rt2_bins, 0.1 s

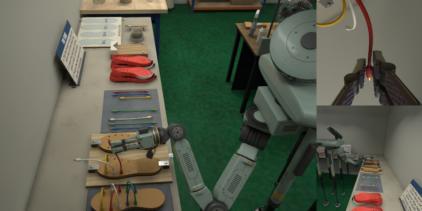R 806 28 184, 98 16 -8, -10 86 49, 11. Base. Camera 736 752 1027, -9 -74 -66, -99 10 3

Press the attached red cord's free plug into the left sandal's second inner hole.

0 129 122 124 161 139 126 255 128 128 128
